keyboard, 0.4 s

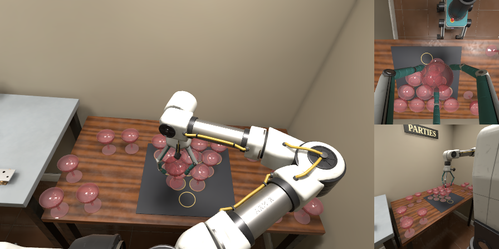R 15 746 530, -1 100 0, -86 -1 51, 75, tips 0 -43 199, 39 22 199, -38 22 199. Base. Camera 1733, 5 70 71, 100 -7 0

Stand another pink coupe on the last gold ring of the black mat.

> d35 f3 s8 x14
